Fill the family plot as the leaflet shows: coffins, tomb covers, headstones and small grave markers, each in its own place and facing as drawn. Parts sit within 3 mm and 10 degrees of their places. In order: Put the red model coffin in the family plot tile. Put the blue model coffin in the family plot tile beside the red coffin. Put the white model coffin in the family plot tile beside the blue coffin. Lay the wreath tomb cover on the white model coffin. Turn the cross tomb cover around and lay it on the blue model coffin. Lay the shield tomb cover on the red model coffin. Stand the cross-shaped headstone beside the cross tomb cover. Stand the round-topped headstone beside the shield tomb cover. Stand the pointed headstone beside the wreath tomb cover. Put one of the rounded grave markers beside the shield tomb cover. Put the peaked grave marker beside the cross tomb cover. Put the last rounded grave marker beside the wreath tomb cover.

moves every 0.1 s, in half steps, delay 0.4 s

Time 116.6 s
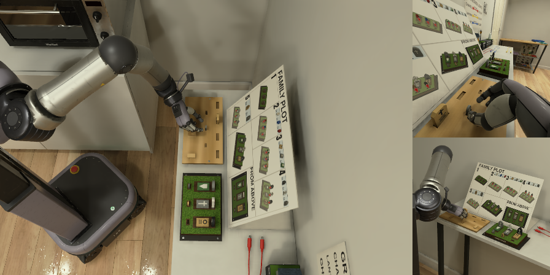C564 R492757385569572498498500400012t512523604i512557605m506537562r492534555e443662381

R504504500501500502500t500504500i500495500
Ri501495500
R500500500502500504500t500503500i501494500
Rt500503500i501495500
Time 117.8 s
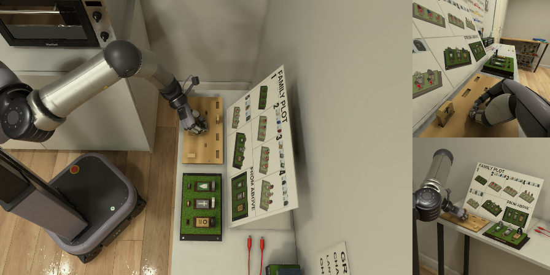C564 R496761385569573499498500400003t513527604i513548605m506537562r492534555e445666381

R493440445504502507500m500500497r500500498
R487444412506504512500
R482454386507504514500m500500498r500500498
R478468368508504516500m500500498
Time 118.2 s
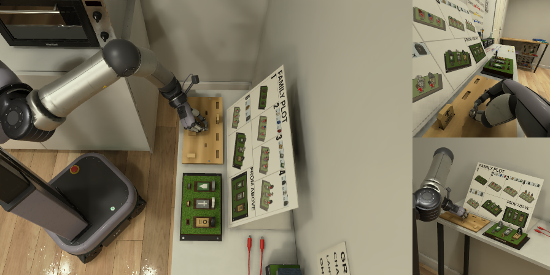C564 R496758384569573499498500400002t512528604i513548605m506537558r492534551e445664380

R476478360508504516500
R475486358509506518500m500501498r500501499
R475490358509506518500
R475494358509506518500
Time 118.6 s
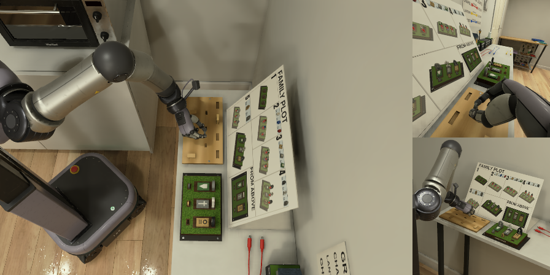C564 R494750371564577500496503400002t512528604i513548605m506537555r492534549e444654369

R474498356509506518500e469470417
R474502356509506518500r500501499e470470455
R476502355509506518500e474474493
R477502357508506516500e484482517
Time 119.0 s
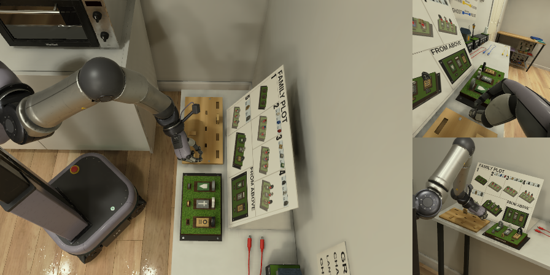C564 R491748349557582503493508401003t512528604i513548605m506538553r492535548e442646352

R478504359510504515500e495494512
R481510369509504513500e509508509
R484518385509504513500e520520499
R487526417505504511500
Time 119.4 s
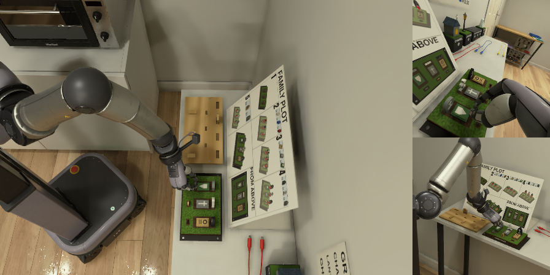C564 R487749327549587506490512401003t512528604i513548605m506538553r492536547e438642343

R492532448504502507500
R494526474502502504500
hold
hold
